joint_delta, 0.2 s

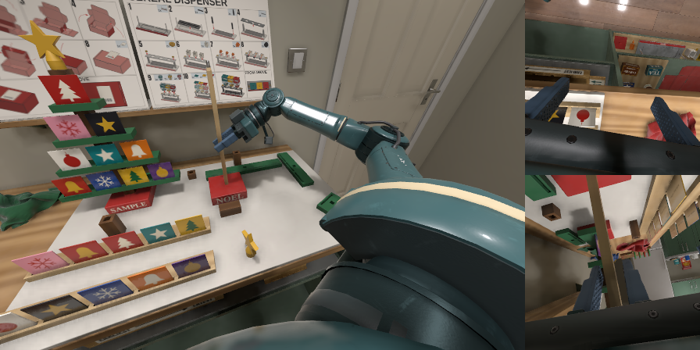R joints 75 71 -64 87 131 -64 -56, 533 -298 201, 36 77 -52, -91 42 0, 28. L joints 73 84 -54 136 91 -95 21, 342 314 145, 25 -1 -97, 49 86 12, 110. Torso joints 297. Base. Head -44 36. Camera 92 -61 440, 58 -56 -59, -69 -72 0

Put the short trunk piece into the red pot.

R531533494471533441471530 L500499500499500499500500 B500500500
